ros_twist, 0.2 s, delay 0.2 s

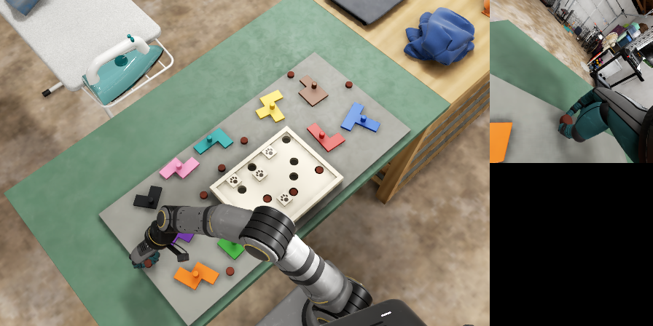R 487 250 27, 0 0 -100, 35 94 0, 7, tips 13 25 104, 13 54 105, 5 37 58. Base. Camera 5 283 1323, 36 -29 -89, -67 -75 -3

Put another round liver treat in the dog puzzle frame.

twist: {linear: {x: -0.069, y: -0.156, z: 0.077}, angular: {x: 0.00, y: 0.00, z: 0.00}}
gripper: {position: 0.000}
thumb: {thumb_x: 0.000, thumb_y: 0.000, thumb_z: 0.000}
index: {index_x: 0.000, index_y: 0.000, index_z: 0.000}
middle: {middle_x: 0.000, middle_y: 0.000, middle_z: -0.008}
cmd_vel: {linear: {x: 0.000, y: 0.000}, angular: {z: 0.00}}
